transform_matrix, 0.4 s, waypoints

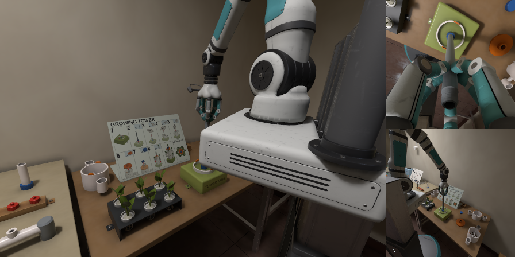R 344 -203 1068, 0 0 -100, -75 -66 -1, 14, tips 0 -15 146, 14 -5 146, 9 12 146, -9 13 146, -15 -6 146. Base. Camera 15 499 1254, 47 -83 -30, -86 -51 5
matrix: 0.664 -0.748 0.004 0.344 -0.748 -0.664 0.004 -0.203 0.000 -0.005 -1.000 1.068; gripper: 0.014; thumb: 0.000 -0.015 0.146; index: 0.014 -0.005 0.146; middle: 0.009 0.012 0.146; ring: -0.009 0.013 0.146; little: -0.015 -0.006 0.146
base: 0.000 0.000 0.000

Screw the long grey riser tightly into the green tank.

matrix: -0.088 -0.996 0.004 0.343 -0.996 0.088 0.000 -0.203 0.000 -0.004 -1.000 1.068; gripper: 0.000; thumb: 0.000 0.000 0.137; index: -0.007 0.003 0.132; middle: -0.007 -0.006 0.130; ring: 0.003 -0.008 0.131; little: 0.006 0.002 0.131
